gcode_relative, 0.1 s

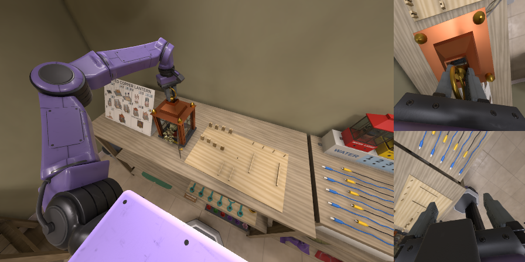R 462 -479 400, 0 0 -100, -71 -71 0, 94. L 570 398 290, 0 0 -100, -89 46 0, 26. Base. Head 26 50. Camera 119 34 692, 58 28 -77, 44 -90 0

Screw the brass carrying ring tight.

T2 G91 G1 X0.0 Y0.0 Z0.0 A0.0 B0.0 C-1.1 S24.2
